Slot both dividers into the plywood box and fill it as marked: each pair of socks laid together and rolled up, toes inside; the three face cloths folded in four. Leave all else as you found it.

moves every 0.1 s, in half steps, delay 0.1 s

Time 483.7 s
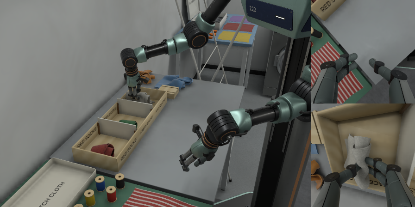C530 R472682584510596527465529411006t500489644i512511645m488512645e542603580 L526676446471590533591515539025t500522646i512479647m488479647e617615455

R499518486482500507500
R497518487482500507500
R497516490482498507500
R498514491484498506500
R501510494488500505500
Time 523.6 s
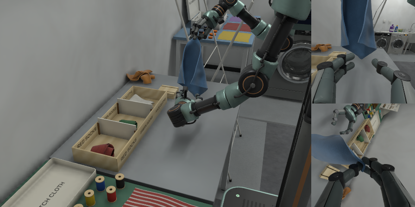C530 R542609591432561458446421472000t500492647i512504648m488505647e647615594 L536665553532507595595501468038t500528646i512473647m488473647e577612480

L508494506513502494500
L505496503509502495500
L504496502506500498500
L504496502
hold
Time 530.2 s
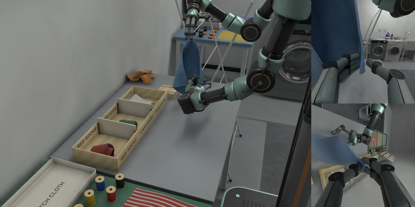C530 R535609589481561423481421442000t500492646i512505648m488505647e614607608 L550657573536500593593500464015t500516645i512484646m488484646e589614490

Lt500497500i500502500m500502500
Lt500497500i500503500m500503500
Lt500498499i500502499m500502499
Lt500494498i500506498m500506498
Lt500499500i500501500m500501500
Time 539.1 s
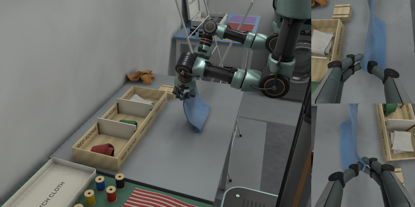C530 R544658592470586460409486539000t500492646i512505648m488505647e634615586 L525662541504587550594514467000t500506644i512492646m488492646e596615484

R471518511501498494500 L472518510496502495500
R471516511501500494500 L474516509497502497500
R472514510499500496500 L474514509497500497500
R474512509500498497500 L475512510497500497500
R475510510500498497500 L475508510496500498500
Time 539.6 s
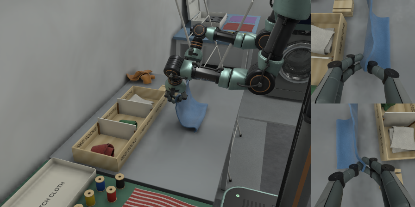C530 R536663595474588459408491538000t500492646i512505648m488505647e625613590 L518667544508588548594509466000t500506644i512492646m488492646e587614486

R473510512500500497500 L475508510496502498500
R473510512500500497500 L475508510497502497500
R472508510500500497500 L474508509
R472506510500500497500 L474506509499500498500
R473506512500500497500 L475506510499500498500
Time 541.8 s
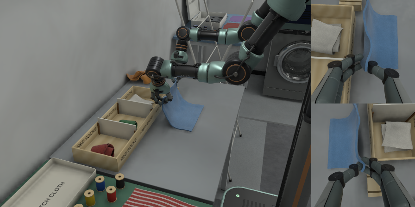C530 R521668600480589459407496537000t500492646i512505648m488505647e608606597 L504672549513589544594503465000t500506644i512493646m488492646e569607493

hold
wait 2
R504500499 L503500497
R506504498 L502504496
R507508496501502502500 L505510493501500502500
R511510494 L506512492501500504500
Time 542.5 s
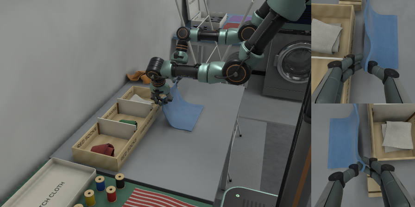C530 R522669600480589459407496537000t500492646i512505648m488505647e609607597 L504673549513589544594504465000t500506644i512493646m488492646e569607493

R512510493501500504500 L508514491501498504500
R514510491501500504500 L508514491501498504500
R515512490501502504500 L508514491501500504500
R515510493502502506500 L509512492502500506500
R518508493502500506500 L513508494504498505500
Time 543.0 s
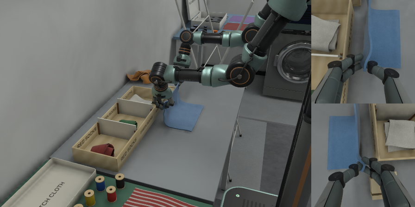C530 R524672598477589460408493538000t500492646i512505648m488505647e612609595 L505677547510589544594507465000t500506644i512493646m488492646e572609491

R522506492502500506500 L518506493504498505500
R525506490502502509500 L519506492504498507500
R529506489502504509500 L524506491505498509500
R532506489503504510500 L526504491506498511500
R532504489502502512500 L527504488506498511500
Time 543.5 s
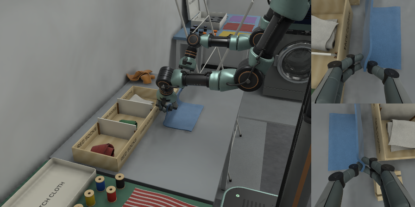C530 R531675596470588463409485539000t500492646i512505648m488505647e624613590 L510679545503588548593515468000t500506644i512492646m488492646e582613487

R533506486502502512500 L525506490506496511500
R529508489503502510500 L525506490506496511500
R529510489503502513500 L526508491506498511500
R529512489503504513500 L525508490505498512500
R532514489503504513500 L526510491506496513500
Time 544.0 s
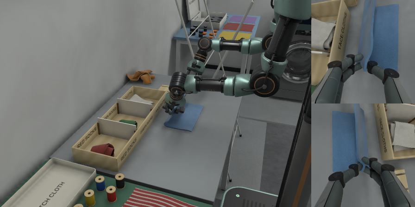C530 R539677593459585466412474541000t500492646i512505648m488505647e637615584 L516682542493585553592526471000t500506644i512492646m488492646e594615482

R532516489503504513500 L528512490507496512500
R532518489504504515500 L528514490507496512500
R529518489504502515500 L525514490507496512500
R525516490503502513500 L522512492507498512500
R522516492502504512500 L519512492505498512500
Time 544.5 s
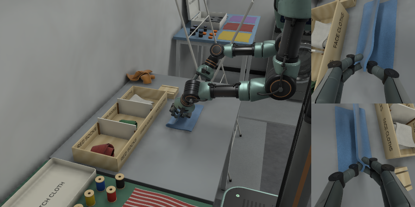C530 R546682590449580470417463542000t500492647i512505648m488505647e648615580 L522685540482580557590537476000t500506644i512492646m488492646e603615478

R519518492503504510500 L518514493505498512500
R518518493505502512500 L516512494505496509500
R518516493505502512500 L516512494505496509500
R518516493503502510500 L515512496503498510500
R515516493502502509500 L515514496503498510500
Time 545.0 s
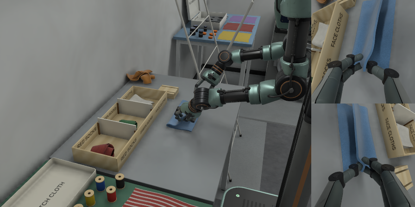C530 R550687589440575474423453543000t500492647i512505648m488505647e655614577 L526688539473575560586547480000t500506644i512492646m488492646e610615476

R515516496502504509500 L512512495505498509500
R513514497502502509500 L512510495504498507500
R510512497504502507500 L509508495502498506500
R507508496 L506506498502498506500
R506504498 L506504498
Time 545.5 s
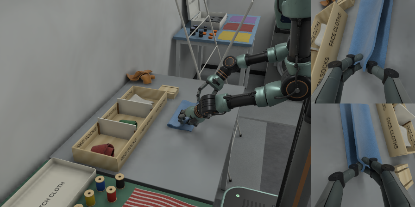C530 R553691587433571477428446543000t500492647i512505648m488505647e658613576 L529692537466571562583554483000t500506644i512492646m488492646e614614475

R504500499500500503500
hold
R502500499500500500500
hold
R500498500
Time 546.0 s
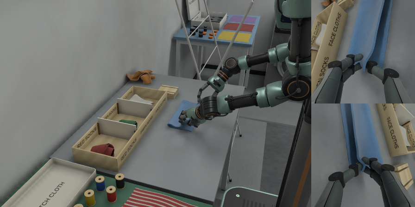C530 R554692587432570477428445543000t500492647i512505648m488505647e659613576 L529692537465570562582555484000t500506644i512492646m488492646e615614475

hold
R502500499 L502500499
R504504499501500502500 L502502499501500502500
R504508499 L504504499
R504510499 L504506499
R504508499500502503500 L504506499501498502500
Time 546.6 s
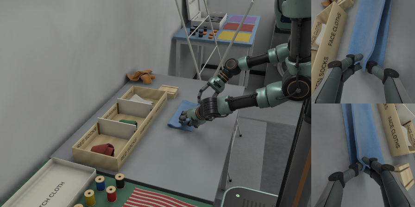C530 R554693587432570478429445543000t500492647i512505648m488505647e659613576 L530694537465570562582555484000t500506644i512492646m488492646e615614475

R504506499 L503504497
R502502499t500512494i500490495m500492496 Lt500494498i500506498m500506498
R498498501t500505497i500497497m500498498 L500498500t500502500i500500499m500500499
R497496503t500495499i500507499m500507500 L496496501t500507501i500496500m500496500
R495496504t500499499i500503499m500503500 L494494502t500508501i500495500m500495500
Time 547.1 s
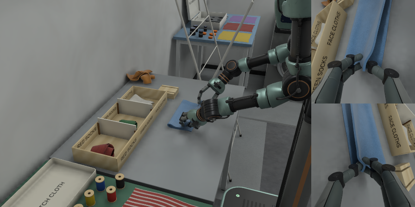C530 R554694587431569478430444544000t500491646i512507647m488507647e658613576 L530694537464569563582556485000t500508644i512491646m488491646e614614475

R495494504t500491500i500510499m500510500 L494494499t500510502i500492501m500492501
R497494503t500496500i500505500m500504500 L494494499t500506501i500495501m500495501
R498494504t500492500i500508500m500508500 L496494498t500505500i500495500m500495500
R501494504t500497500i500503500m500503500 L497494497t500504500i500496500m500496500
R504496507t500495500i500505500m500505500 L495494491
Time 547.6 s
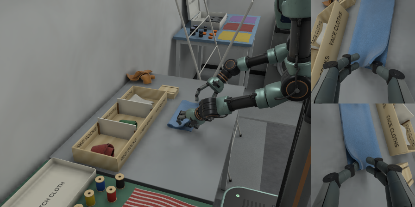C530 R553693588431569478430444544015t500483646i512515647m488515647e658613577 L528693537464569563582556485017t500518645i512484646m488483647e614614475

R507496512500498497500 L493496482497500500500t500503500i500497500m500497500
R509496521t500497500i500503500m500504500 L490496472496502498500
R510496528500500497500t500497500i500503500m500503500 L489496468497502497500t500502500i500498500m500498500
R511496529501500494500t500498500 L489494471496500495500
R512494527501498492500t500498500i500503500m500503500 L491494476496500495500
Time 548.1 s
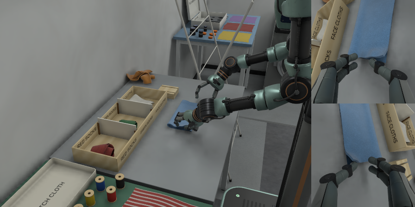C530 R555692594434572478427446543025t500478646i512520647m488520647e659613582 L525692530466572561583553483025t500522645i512480646m488480647e611614469

R516492523504496492500 L496492485496500495500i500499500m500499500
R522490518508494491500t500497500i500503500m500503500 L498490491496500495500
R531488513513492487500 L501486494496502495500
R537486511516488484500t500497500i500503500m500502500 L499482496495502494500t500501500i500499500m500499500
R539486509518486485500i500502500 L500480497495502494500
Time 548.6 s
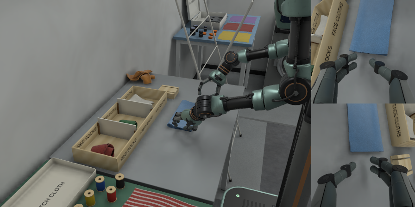C530 R562690599444580480419451533032t500475646i512524647m488524647e663613584 L524689528470576558585549480027t500522646i512479646m488479647e610614468

R536488509520484483500t500498500i500502500m500502500 L500478497495502494500
R533490512517484483500 L501478494495502491500
R530490511517482483500t500498500i500502500m500503500 L499476496495502491500t500501500i500499500
R529490513517480483500 L499476498495502494500
R529490513517478480500t500498500i500502500m500502500 L500476497495502494500
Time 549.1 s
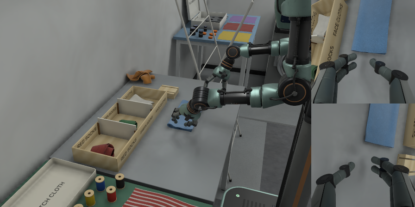C530 R570688602458590486410460514037t500472646i512526647m488526647e666612583 L524684527476580555588542477029t500523646i512478647m488478647e609614467

R531492513516476479500 L500474497495500494500
R531492513516474479500t500498500i500502500m500502500 L500476497495500494500m500499500
R529492513516474479500i500502500 L502478499496502493500
R527490511515472477500t500498500i500502500m500502500 L500480497498502494500
R527492511513474479500 L499484498497500497500
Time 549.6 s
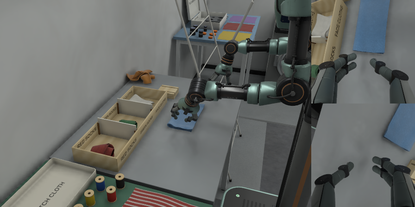C530 R580686606481598494403480483042t500470646i512529647m488529647e663613582 L524678526482584552590535474030t500524646i512477647m488477647e607614467

R525494511512476480500t500498500i500502500m500502500 L500486500497500497500
R522494511510476481500 L503488500
R520494509507478484500 L503492500499502498500
R519494507506482485500
R516496507504486486500
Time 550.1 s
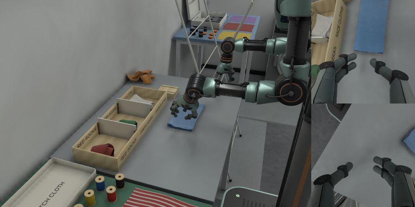C530 R586684609498600500408499462046t500468646i512531647m488531647e660613580 L524676526484585551590533473030t500524646i512477647m488477647e606614467

R511498504502490490500
R507498502502494496500
R504498502502496499500
R503498500
hold
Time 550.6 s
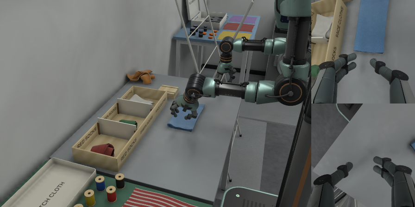C530 R587684610503600502410503457046t500468646i512531647m488531647e658613580 L524676526484585551590533473030t500524646i512477647m488477647e606614467

hold
B500500503
B502501511
B504503522
B506504534
B508505545
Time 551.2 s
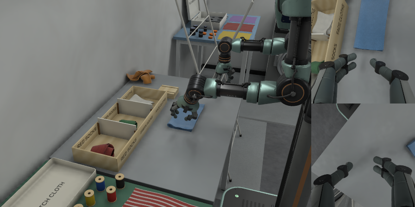C530 R584684608503600502411503454046t500468646i512531647m488531647e656613581 L523675522482585550591533476030t500524646i512477647m488477647e607614466

B510506554
B511508561
B512508568
B513509575
B513509577
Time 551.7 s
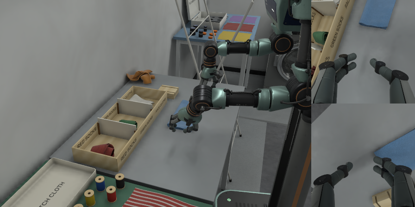C530 R558684591502600502425503434046t500468646i512531647m488531647e633613581 L520676493471585544594533498030t500524646i512477647m488477647e616614457

B513510578
B513509577
B513509573
B512508568
B511508564
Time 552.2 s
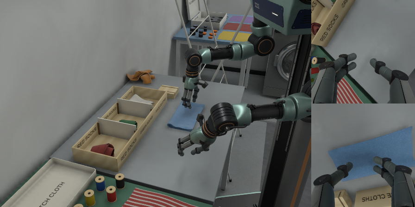C530 R535684563502600503447504415046t500468646i512531647m488531647e609613574 L526676457460585534591533525030t500524646i512477647m488477647e629614451

L503498500 B509506553
B508505545
B506504535
B504503523
B502501511
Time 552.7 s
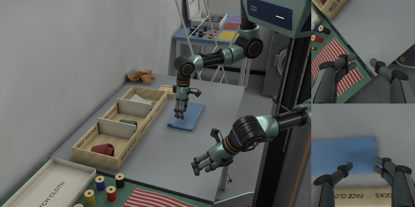C530 R525684543501600503463504407046t500468646i512531647m488531647e598613568 L535676438454585527585533541030t500524646i512477647m488477647e636614450

hold
hold
hold
hold
hold
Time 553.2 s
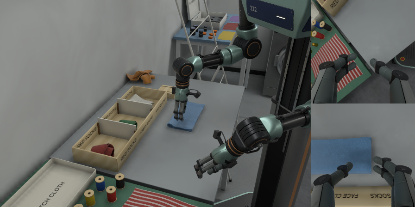C530 R525684542501600503464503407046t500468646i512531647m488531647e597613568 L536676437454585526585533542030t500524646i512477647m488477647e636614450

R502512496502500499500t500499500i500501500m500501500
R501526494504500499500i500502500m500502500
R499534493504500499500t500499500
R501536494504500499500i500501500
R502532496
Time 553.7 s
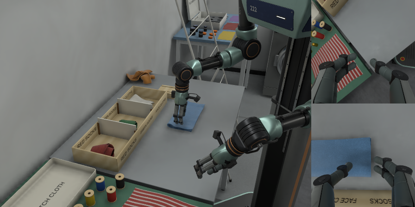C530 R525689540502600506464506407048t500467646i512532647m488532647e596614566 L536676437454585526585533542030t500524646i512477647m488477647e636614450

R502524499
R501520502
R503516503
R501512502
R501508502i500499500m500499500
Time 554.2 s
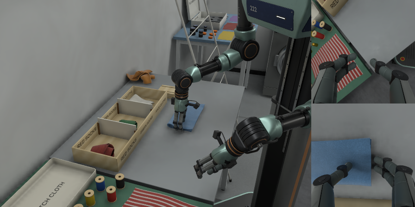C530 R525697540502600507464507407048t500467646i512532647m488532647e594614564 L536676437454585526585533542030t500524646i512477647m488477647e636614450

hold
Rt500501500
R504500505t500505499i500496499m500496499
R504500507502500499500t500510498i500493499m500492499
R504500507t500515497i500489498m500489498
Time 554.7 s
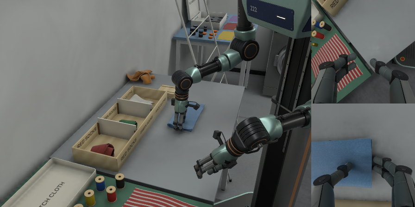C530 R525697541503600507464508407041t500471645i512529646m488529646e593614564 L536676437454585526585533542030t500524646i512477647m488477647e636614450

R502500506502500499500t500517495i500488497m500487497
R505500506t500514496i500488497m500488497
R505500506503500500500t500511497i500491498m500490498
R504498507504500499500t500507499i500492499m500492499
R504498507t500506499i500493499m500493499
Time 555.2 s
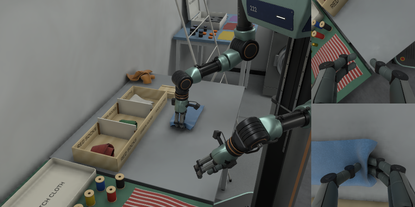C530 R526698542504599510464511407008t500489641i512514643m488513643e593614564 L536676437454585526585533542030t500524646i512477647m488477647e636614450

R502498506502500499500t500505499i500494499m500494499
R504500505t500505499
R504500505t500503500i500496500m500498500
R503498503503500500500t500501501i500498501m500499501
Rt500499501i500499501m500500501
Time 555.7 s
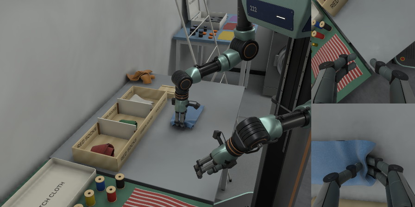C530 R526697543504599511464512408005t500490642i512513645m488511644e593614565 L536676437454585526585533542030t500524646i512477647m488477647e636614450

Rt500498502i500500501m500501501
hold
Rt500498502m500501501
Rt500498501m500501501
Rt500498501
Ri500501501m500501501
hold
R501500502502500499500t500505499i500496499m500495499
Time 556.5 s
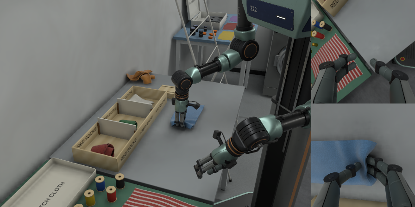C530 R526697543504599512464513408009t500488644i512515647m488514647e593614564 L536676437454585526585533542030t500524646i512477647m488477647e636614450

Rt500511496i500490496m500490496
Rt500514494i500488495m500488495
R502498499i500489496m500490496
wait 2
R501498502i500490496m500490496
R503492503
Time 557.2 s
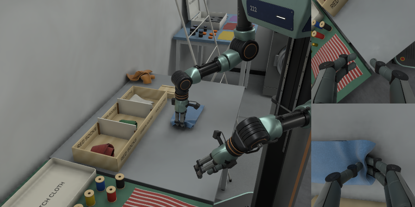C530 R526697543505599513464514408002t500491644i512511646m488510645e593614564 L536676437454585526585533542030t500524646i512477647m488477647e636614450

R505486506498498501500
R505478509494498502500
R506470513493500504500
R507468515490500503500i500490496
R507470515490500503500
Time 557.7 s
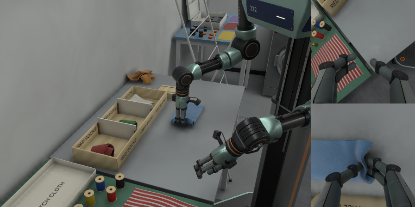C530 R527692545503600508464509407001t500492643i512510645m488509645e597613569 L536676437454585526585533542030t500524646i512477647m488477647e636614450

R507472518491500505500
R509474521490500503500
R509476524488500505500
R510476525488500505500
R512478527488500505500t500511495
